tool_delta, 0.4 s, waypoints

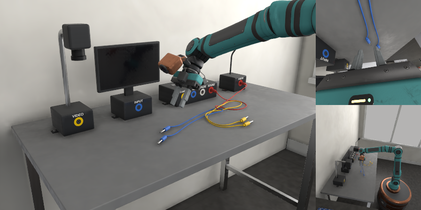R 73 342 1023, -39 81 -44, 76 0 -66, 31. Camera 1235, 0 32 95, 100 1 0

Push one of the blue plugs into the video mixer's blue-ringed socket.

R465499547496500494500
